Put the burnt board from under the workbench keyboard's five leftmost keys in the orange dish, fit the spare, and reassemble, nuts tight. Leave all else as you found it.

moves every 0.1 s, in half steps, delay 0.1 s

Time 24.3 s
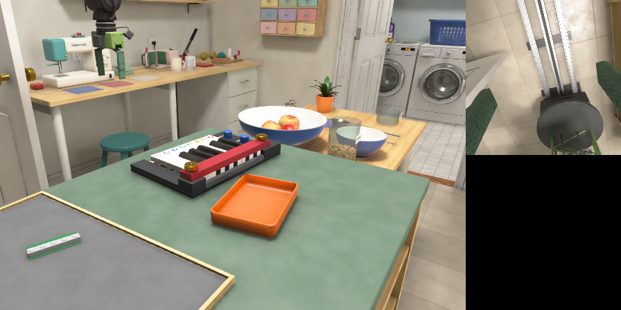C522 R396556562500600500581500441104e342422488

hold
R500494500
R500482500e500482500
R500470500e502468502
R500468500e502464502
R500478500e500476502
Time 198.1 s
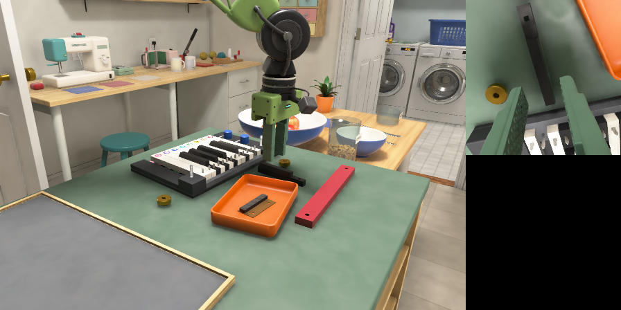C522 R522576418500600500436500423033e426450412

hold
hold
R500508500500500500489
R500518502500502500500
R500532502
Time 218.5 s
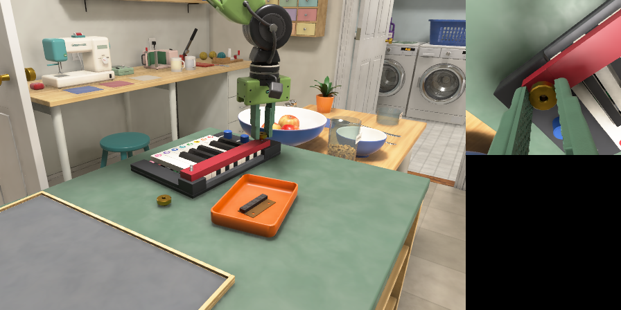C522 R518573441500600500408500462024e422447425

R500502500500582500500
R500502500500582500500
R500502500500582500500
R500502500500584500500
R500502500500584500500
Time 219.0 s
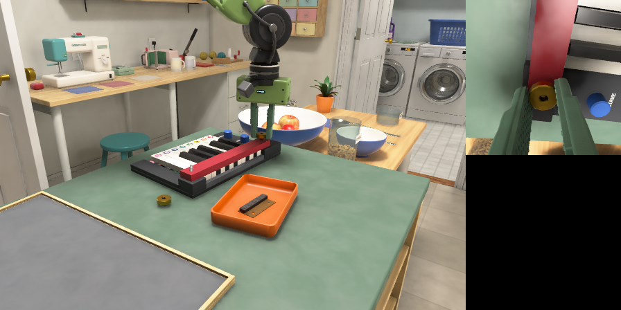C522 R518573441500600500407500538024e422447425

R500502500500582500500
R500502500500582500500
R500502500500582500500
R500502500500560500500
R500502500500526500500
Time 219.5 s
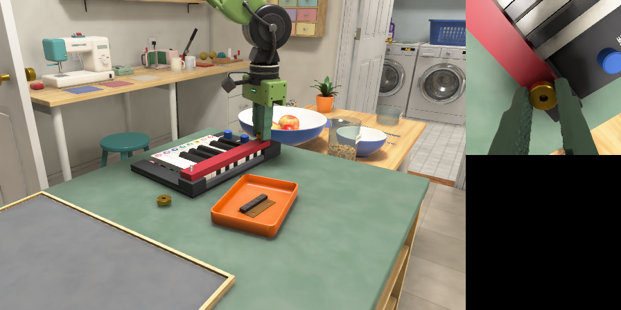C522 R518573441500600500459500591024e422447425

hold
hold
R500502500500500502510
R500500500500494502509
R500500500500466500500
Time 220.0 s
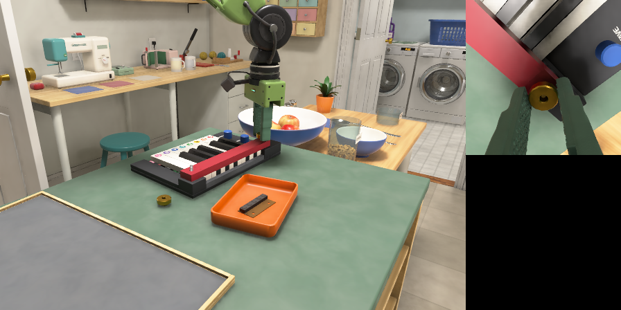C522 R518574441500600500464500593032e422447425

R500498500500434498500
R502500500500420500500
R500500500500418500500
R500500500500420500500
R500498500500420500500
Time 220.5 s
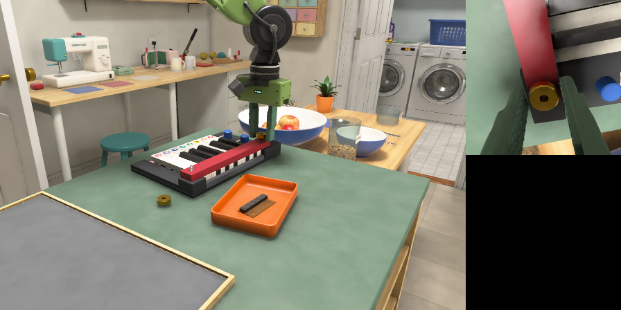C522 R518574441500600500415500553033e422447425

R500500500500418500500
R500500500500418500500
R500500500500420500500
R500502500500420500500
R500500500500418500500
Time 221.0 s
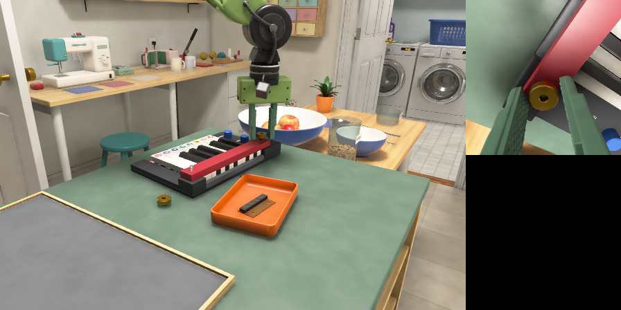C522 R518573441500600500402500479033e422447425

R500498500500418500500
R500500500500420500500
R500500500500420500500
R500500500500418500500
R500500500500418500500
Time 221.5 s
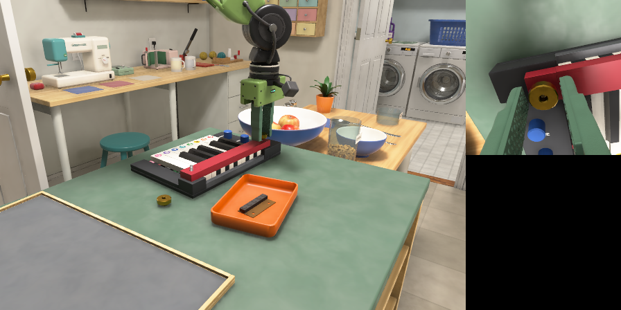C522 R518573441500600500445500416033e422447425

R500500500500418500500
R500500500500420500500
R500500500500420500500
R500500500500418500500
R500500500500418500500
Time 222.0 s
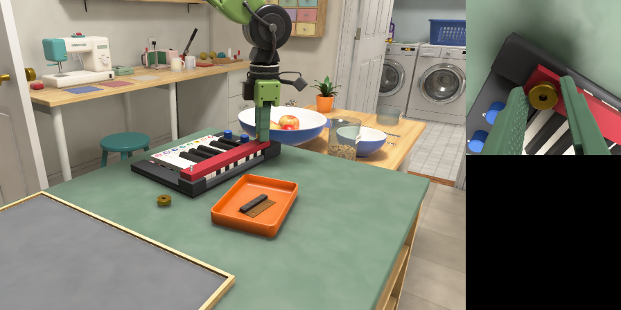C522 R518573441500600500520500402033e422447425

R500500500498420500500
R500500500498420500500
R500500500500418500500
R500500500500418500500
R500500500500418500500
